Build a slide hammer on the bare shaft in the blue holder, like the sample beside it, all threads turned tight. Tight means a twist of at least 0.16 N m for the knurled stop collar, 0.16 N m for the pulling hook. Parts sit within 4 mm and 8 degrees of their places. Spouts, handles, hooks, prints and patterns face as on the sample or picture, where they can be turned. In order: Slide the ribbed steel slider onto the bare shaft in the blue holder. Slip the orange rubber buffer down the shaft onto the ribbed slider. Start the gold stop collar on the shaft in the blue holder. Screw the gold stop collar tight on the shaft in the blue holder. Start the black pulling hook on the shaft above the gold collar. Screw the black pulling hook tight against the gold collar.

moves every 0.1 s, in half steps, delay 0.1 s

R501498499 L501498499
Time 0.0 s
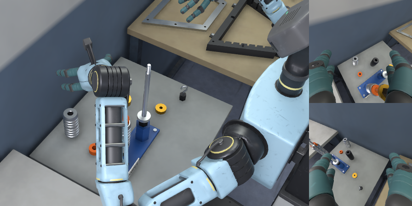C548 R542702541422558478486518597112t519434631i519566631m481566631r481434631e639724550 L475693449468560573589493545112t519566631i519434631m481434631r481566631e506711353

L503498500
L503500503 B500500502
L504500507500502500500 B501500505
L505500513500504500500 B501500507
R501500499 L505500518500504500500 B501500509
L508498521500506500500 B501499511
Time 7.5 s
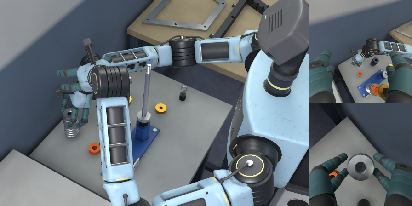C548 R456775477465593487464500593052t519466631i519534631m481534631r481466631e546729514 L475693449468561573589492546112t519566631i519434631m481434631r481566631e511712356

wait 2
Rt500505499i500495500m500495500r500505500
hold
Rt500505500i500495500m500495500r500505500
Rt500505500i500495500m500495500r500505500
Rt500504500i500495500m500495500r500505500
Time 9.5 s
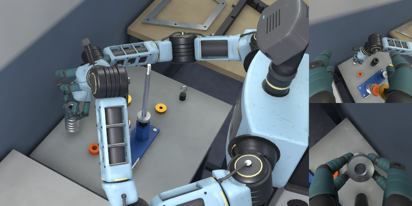C548 R458768481466593486463500593026t520479630i519521630m481524631r481478630e547728518 L474693449468561573589492546112t519566631i519434631m481434631r481566631e511712356

R569448608500484500500e557504586
R573464612500484500500e565502588
R583472608500482500500e574502585
R591478599500482500500e583500584
R605486587500482500500e593500579
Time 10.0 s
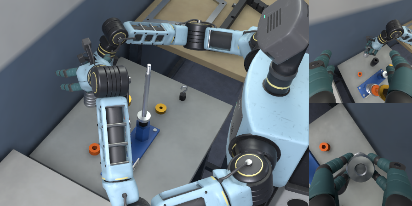C548 R473760503467593482452500588026t520479630i519521630m481524631r481478630e559729536 L475693449468561573589492546112t519566631i519434631m481434631r481566631e511713356

R614496574500484500500e604498573
R622504560501484499500e613492567
R628510548501482499500e618482561
R626516538501482499500e619470554
R620520533500484500500e616458546
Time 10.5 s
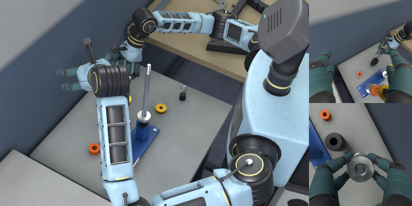C548 R497762517469593478442500581026t520479630i519521630m481524631r481478630e583728552 L475693449468561573589492546112t519566631i519434631m481434631r481566631e511712356

R599524526500488500500e596458532
R567530516499492499500e563470518
R537532507e530486506
R517530502e511500500
R508526500e503506497
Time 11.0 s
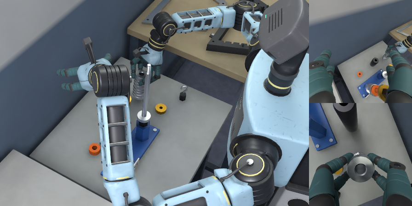C548 R513770522471593476436500577026t520479630i519521630m481524631r481478630e602721558 L475693449468561573589493546112t519566631i519434631m481434631r481566631e511712356

R506522500e500508497
R504514498t498523490i501462478m501459476r501539478e497506497
Ri501462478m501459476r501539478e496504499
Ri501462478m501459476r501539478
Ri501462478m501459476r501539478
